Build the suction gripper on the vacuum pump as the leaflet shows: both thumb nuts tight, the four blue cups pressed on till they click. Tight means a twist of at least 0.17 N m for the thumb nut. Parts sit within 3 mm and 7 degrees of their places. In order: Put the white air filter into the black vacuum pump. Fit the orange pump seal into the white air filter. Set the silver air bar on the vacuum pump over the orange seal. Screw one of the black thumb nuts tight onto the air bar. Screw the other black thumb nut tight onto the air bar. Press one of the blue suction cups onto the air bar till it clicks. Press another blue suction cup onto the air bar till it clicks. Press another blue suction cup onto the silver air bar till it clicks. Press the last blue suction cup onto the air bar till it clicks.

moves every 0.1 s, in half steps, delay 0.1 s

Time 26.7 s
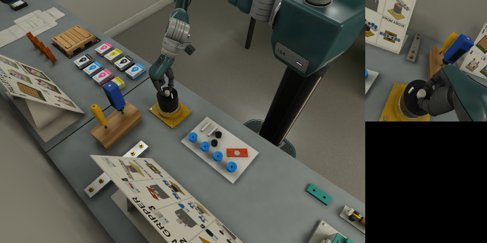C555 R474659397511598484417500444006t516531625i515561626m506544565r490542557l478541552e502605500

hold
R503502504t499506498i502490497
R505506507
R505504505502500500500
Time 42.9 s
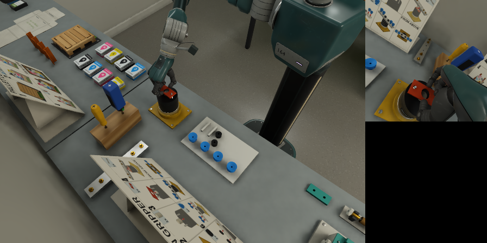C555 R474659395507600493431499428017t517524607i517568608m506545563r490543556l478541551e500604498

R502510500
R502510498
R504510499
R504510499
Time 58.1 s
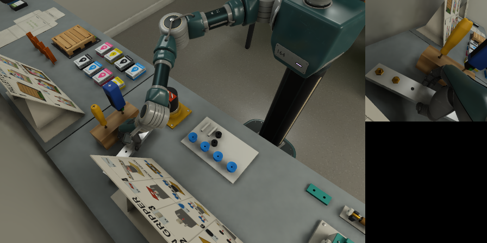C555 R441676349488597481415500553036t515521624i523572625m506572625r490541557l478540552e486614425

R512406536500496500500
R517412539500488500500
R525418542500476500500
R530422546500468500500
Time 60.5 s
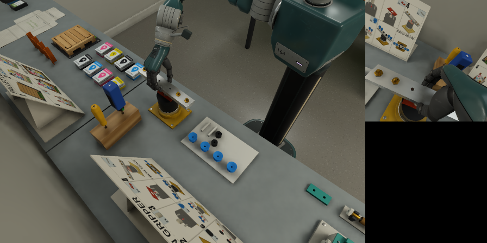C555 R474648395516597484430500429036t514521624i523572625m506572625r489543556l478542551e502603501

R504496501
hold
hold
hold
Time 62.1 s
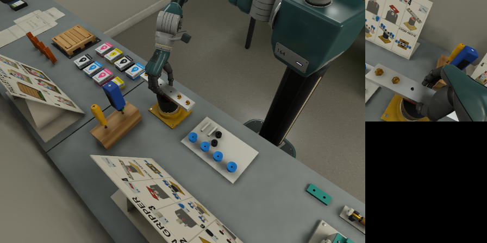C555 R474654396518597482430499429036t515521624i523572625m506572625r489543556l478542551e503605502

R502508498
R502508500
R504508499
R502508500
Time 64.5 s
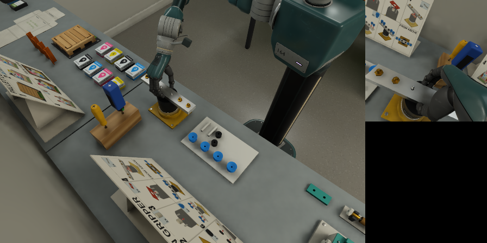C555 R474658396518597482430499428039t515520624i524574626m506575626r489543556l478542551e504606503

R504492501t500498500i500501500m500501500
R504490501t500497500i500501500m500501500
R504480501t500495500i500504500m500504499r500498504l501498502
R507472495502502500500m500504499r500499504l500499502
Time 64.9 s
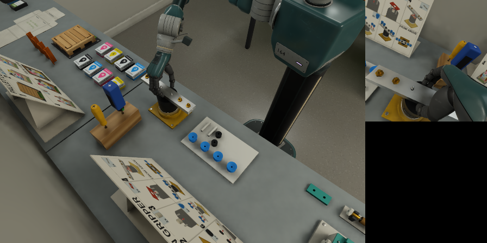C555 R474656397518597482430499429044t515518624i524576626m506577626r489543556l478542551e504606503

R527470475504514501500t500498500i500501499r500498507l500499504
R550476454508526501500m500499500l500499503
R566484440510534501500i500499500r500500504l501498504
R571490434510538501500r500500502l501499503
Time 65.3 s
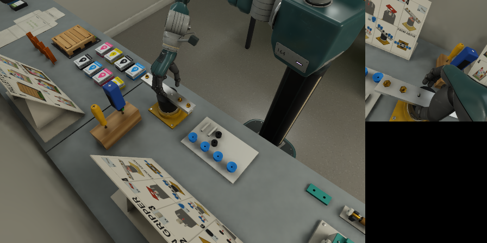C555 R480651391515597483422501437049t515515624i524578625m506580625r490540563l478540555e501604499

R571494434510538503500r500500502l501499504e443478392
R571496434510538503500l501500502e446474372
R571498434510538503500r500500501e452478359
R573498435510538503500l500500501e464480342
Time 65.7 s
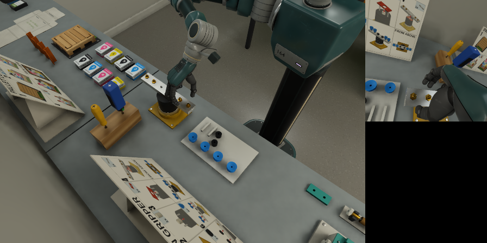C555 R493650378509599486408503460048t515515624i524578625m506579625r490541565l479539559e489601478

R573504435510538501500
R571508434510538501500
R569518436510538501500e510478342
R566532442510538501500e527466348
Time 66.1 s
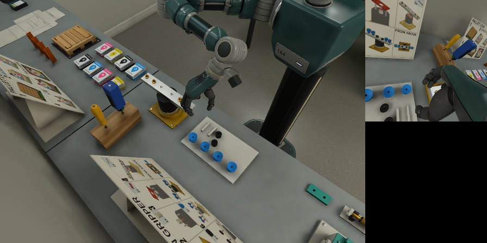C555 R507651365505599490401504486048t515515624i524578625m506579625r490541566l478539560e483597446

R557550449510538503500e535466365
R546564459510538503500e542484380
R530576472510538503500e537514404
R518580482508536501500
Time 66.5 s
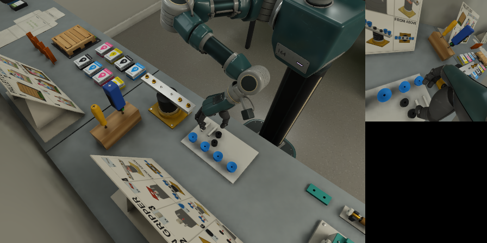C555 R516662355501600496401502512048t515515624i524578625m506579625r490541566l478539560e490592417

R511568491506528501500
R506546497504520501500
R504522499
R502508500
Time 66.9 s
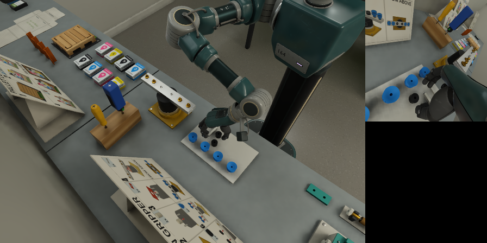C555 R518674353500600500405500530048t515515624i524578625m506579625r490541566l478539560e494599406

hold
hold
hold
Rt500499500i500502500m500499500
Rt500494501i498509501m499490497
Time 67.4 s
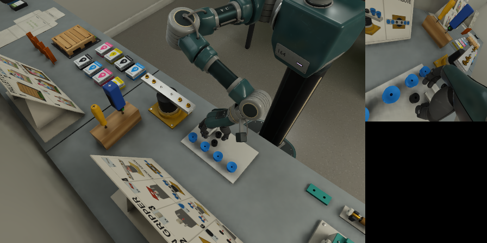C555 R518674353500600500405500530048t515515624i524578625m506579625r490541566l478539560e494600406

Rt500484501i495518501m499472479
Rt501477499i495522499m500467459
Rt501479498i494518497m501478461
Rm501493473
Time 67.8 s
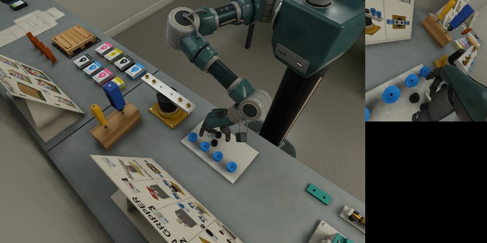C555 R518674353500600500405500530061t515496625i519600626m505546593r490541566l478539560e494600406

Rt500495499m501499491
Rm500500495
Rm500500497
Rt500505501i500495501
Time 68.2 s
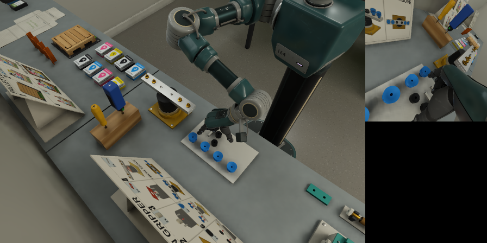C555 R518674353500600500405500530072t515488623i516606624m506543576r490541566l478539560e494600406

R502504498t500511502i500489502
R504506499t500511501i500489501
R504508501t500513500i500488500
R504508501t499510500i499488500
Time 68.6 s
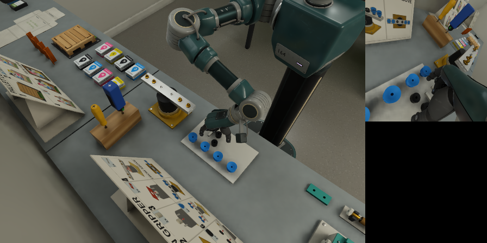C555 R518675353500600500405501530055t515499625i516594625m506543575r490541566l478539560e494601406

R502510500t499511500i499488500
R502510500t500512500i500487500
R502508500t500511500i500488500
R502508498t500510500i500495500
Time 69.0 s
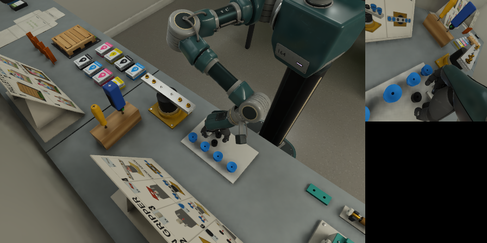C555 R518677353500600500405500530032t515513625i515578625m506543575r490541566l478539560e494602406

R502508498t500503500
R504510501t501504499i501492499m500500499l501500499
R504508501t501500500i500497500m500501500l501500500
R502508500t500504499i500496499
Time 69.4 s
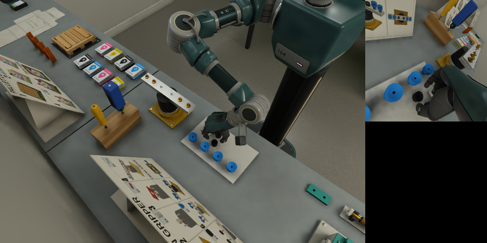C555 R518679353500600500405501530022t515520624i516571625m506543574r490541566l479539559e494603405

R502508498t501515497i501488497m500500498r500500498l500501498
R502510500t500502500i500498500m500499500r500500501l500501500
R502510500i499504501m500500501l500500501
R502508500t499493502i499508502
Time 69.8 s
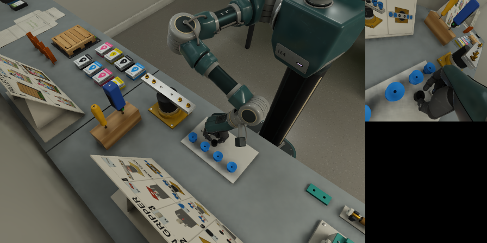C555 R518681353500600500405500530012t516527623i516565624m506543573r490541565l479539559e494604405

R502508498
R504508499
R504510501
R504508501502500502500
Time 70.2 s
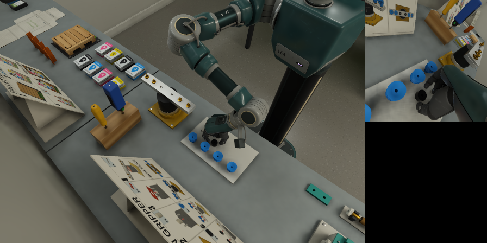C555 R518683353500600500405501530020t515522625i515571626m506544575r490541567l479539560e494605405

R502508500
hold
hold
hold
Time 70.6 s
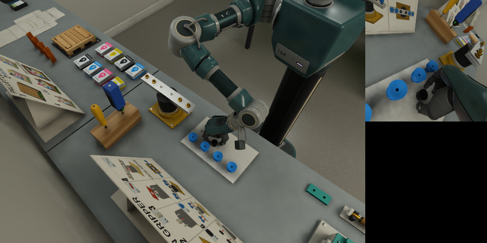C555 R518684353500600501405500530020t515522625i515571626m506544575r490541567l479539560e495606404

Rt500505500i500497500
Rt500508500i500494500
hold
Rt500506500i500494500
Rt500505500i500494500
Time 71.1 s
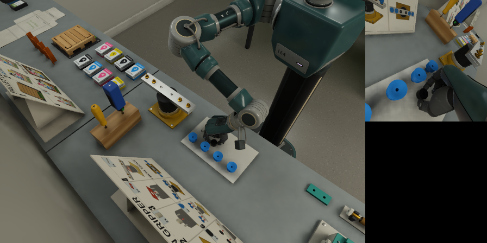C555 R518684353500600501405500530011t515529625i515566626m506544575r490541567l479539560e495606404

Rt500502499i500497499
Rt501507498i501494498m500500498r500500498l500500498
Rt501510497i501491497m500500497r500500497l501500497
Rm500500497
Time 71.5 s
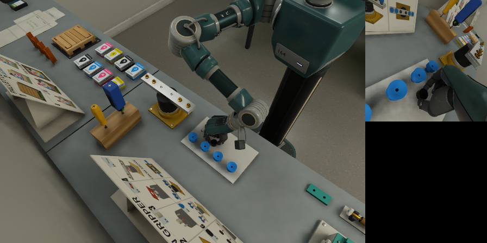C555 R518684353500600501405499530009t515530625i515564625m506544574r490541565l478539559e495606404

Rm500500497r500500497l501501497
Rm500500497r500500497
Rm500500497l500500498
R502494498m500500497r500500497l500500498
R502482498
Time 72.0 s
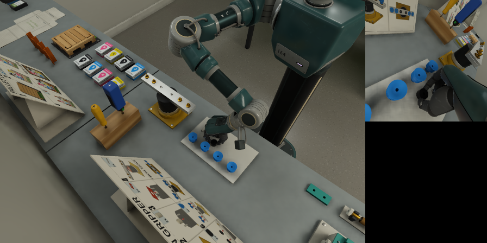C555 R518684353500600501405500530009t515530625i515564625m506544569r490540561l479540555e495606404

R502468500m500500497r500501497l500501498
R502442500500498500500
R502416502500494500500m500500497r500501497l500501498e498422514
R495396507500494500500e499404524
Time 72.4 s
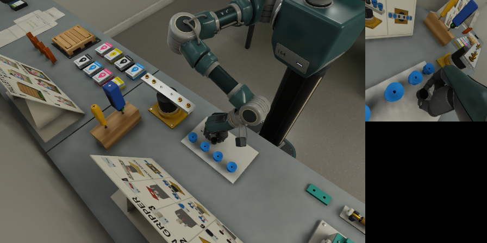C555 R518678353500600501404500530009t515530625i515564625m507544566r490541558l478540553e494602405

R486392516500494500500m500501498r500501498e495406542
R472402531500494500500e494406560
R456412545500492500500e500390579
R444430559500492500500e496412596
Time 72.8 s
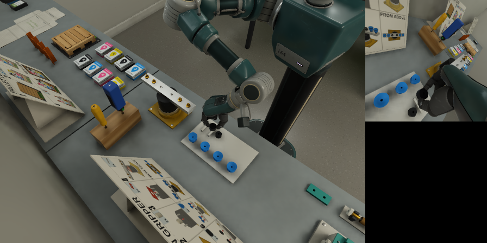C555 R515658357500600500403500525009t515530625i515564625m507545563r490542556l478541552e494583412

R435448570500494500500
R428470575502494500500
R424482577502494500500
R423494579502492502500
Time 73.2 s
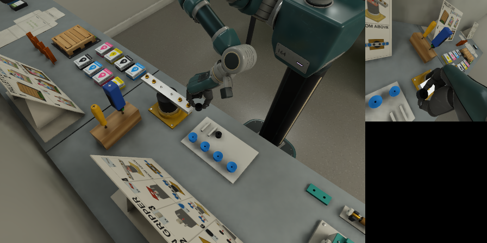C555 R502647370500600500402500520009t515530624i515564625m507545563r490542556l478541551e492571434

R423498579500492502500
R428504575500494502500
R435508568500494500500
R453512548
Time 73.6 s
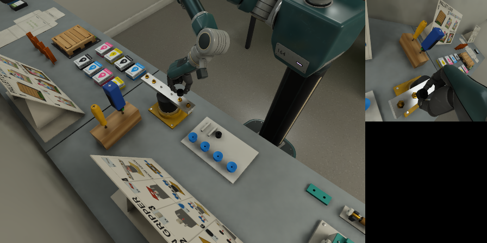C555 R487646386500600500401500515009t515530624i515564625m507545563r490542556l478541551e490575459

R474514529
R491510511
R500504502
R502498500500500502500
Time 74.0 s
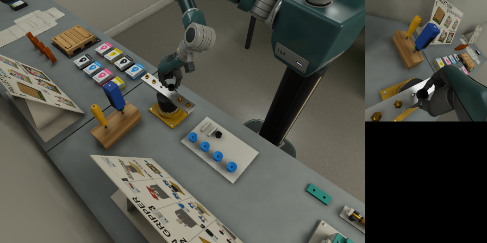C555 R480649394500600500401500514009t515530624i515564625m507545563r490542556l478541551e490579469

R504498501
hold
R504500497
R503502492
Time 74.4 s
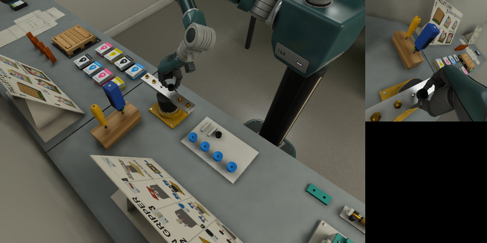C555 R480649394499600500401499513009t515530624i515564625m507545563r490542556l478541551e490579469

R503504490
R501504490
R503504490
R503506490
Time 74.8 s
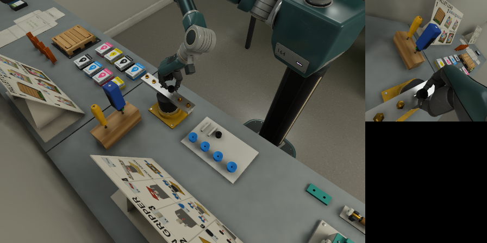C555 R480650392500600500401499514009t515530624i515564625m507545563r490542556l478541551e490579467

R503508492
R502508496
R502508498t500509498i502491498m500500499r500501499l500501499
R502510500
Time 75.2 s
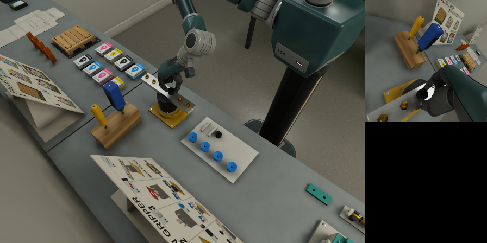C555 R480651391500600500401500514009t515530624i515564625m507545563r490542556l478541551e489580465

R502510500
R504510501
R504506501
hold
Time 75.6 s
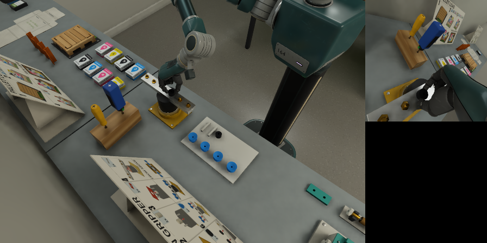C555 R479653391499600500401499514009t514530625i516564626m507545562r490543555l478542551e489580465

R502498500
hold
hold
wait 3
R504500501500522500500t502512497i500490497
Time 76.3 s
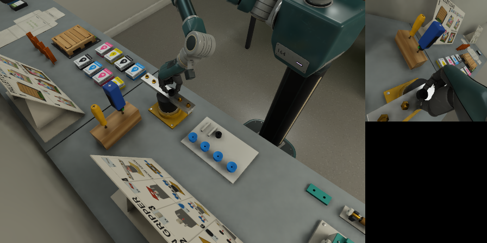C555 R479653391499600500401499513009t514530625i516564626m507545562r490543555l478542551e489580465

R504500501500550500500t503515496i501487496
R504500499500582500500t503516495
R504500499500602500500t502516495i502486496e495496417
R504500501502614500500e501484415
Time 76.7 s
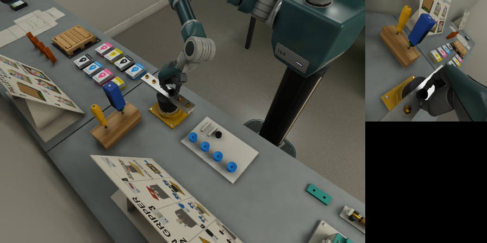C555 R480653391500600500410500543009t515530625i515563625m507545562r490543555l478542551e488580457

R504500501502616500500e508476424
R504500501500618500500e508482440
R504500501500618500500
R504500501500618500500
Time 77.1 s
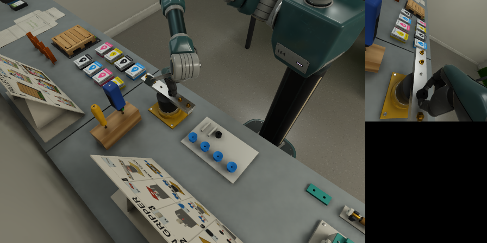C555 R480653391499600500467500595009t514530625i515563625m507545562r490543555l478542551e488577442

R504498501500616500500e493524495
R504498501500616500500
R504498501500616500500
R504498501498618500500
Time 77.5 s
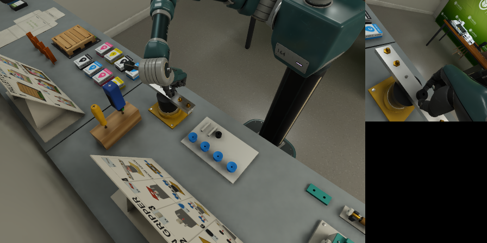C555 R480653391499600501546500589009t514530625i515562625m507545562r490543555l478542551e487580441

R504498501498618500500
R504498502498616500500
R504498501498616500500t505517495
R504496501498618500500
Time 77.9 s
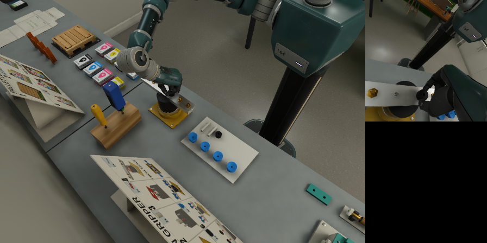C555 R480653391499600501596501527009t513529625i515562625m507545562r490543555l478542551e486584451

R504496501498618500500
R504498502498618500500e523512608
R504498502498616502500
R504496502498618502500e535512603
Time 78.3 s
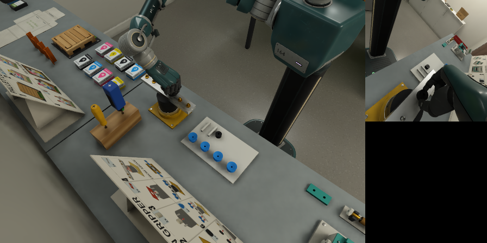C555 R480653390500600502586501449009t513530624i515562625m507545562r490543555l478542551e489585470

R504496502498610502500t507517495
R506496501496572501500
hold
hold
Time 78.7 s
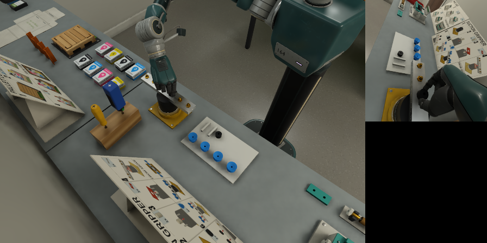C555 R479653391500600501532501405008t513531624i515564626m507545562r490543555l478542551e495585486

R506496499500500502500
hold
hold
hold
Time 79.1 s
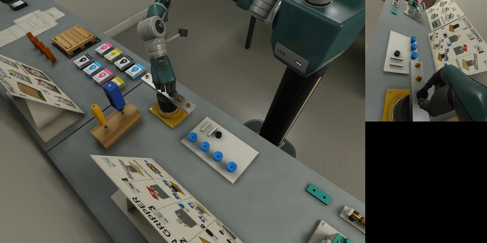C555 R479653391500600500529500404008t515531624i515564626m507545562r490543555l478542551e496585487

R504498501500500500500
hold
hold
hold
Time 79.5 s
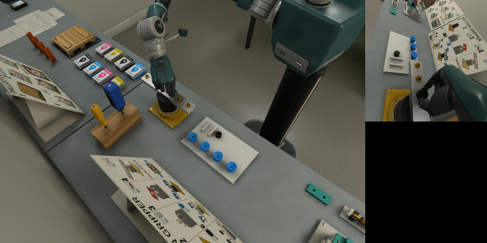C555 R479653391501600501529500404008t515531624i515564626m507545562r490543555l478542551e496585487

R508498499499484504500t502509498i501491498
R508496499499468504500t500502500i500498500e489522491
R508496499500436502500t500499500i500501500
R508498499500406502500t500499500i500501500
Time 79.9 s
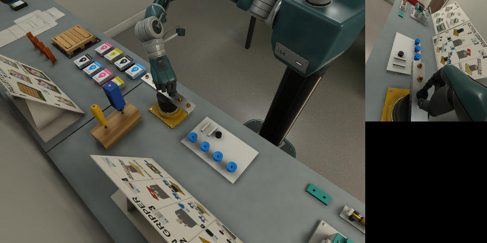C555 R479653391500600501541501409010t515530625i515565626m507545562r490543555l478542551e495587486

R506498497500388502500t500498499i500501499
R504500497500386500500t500498499i500502499
R504500499500386500500t500495500i500505500m500499503r500498502l501499502e473502400
R506500501500386500500t500496500i500504500m500499506r500499504l500499503
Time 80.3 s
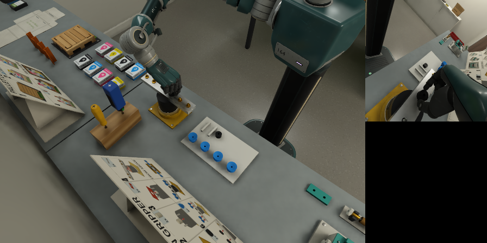C555 R480653391500600501592500461014t515527624i515567625m507545562r490543555l478542551e488590471

R504500501500386502500i500502500r500498507l501498506e488488404
R504500501500386502500m500500506l500499504
R502500500502384502500m500500503r500500503e500486421
R502500502502384502500r500500502l500500502
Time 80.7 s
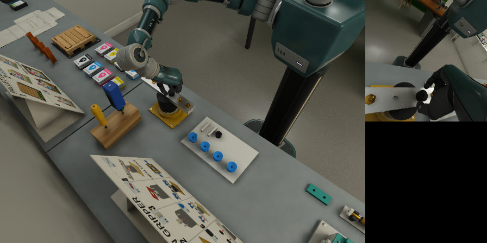C555 R480653391500600500593500537019t515523624i515570625m507544570r490540562l478540556e485588453

R502500502502386502500m500500502r500500502e507478446
R502498500500386502500i500499500e512462455
R502498500500386502500m499500502r500500502l500500501e516452468
R502498500502386502500m499500502
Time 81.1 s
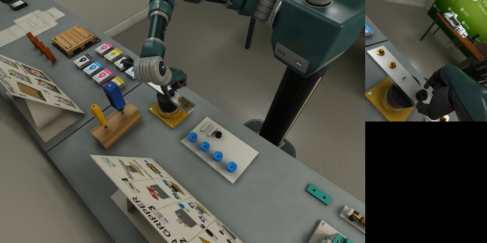C555 R480653391500600500538500592018t515523624i515570625m507544572r490541564l478540558e486583442

R502500502502388502500l501500501
R502500502500388502500m500500502e505478521
R500500502500388500500
R502498500500386500500l500499501
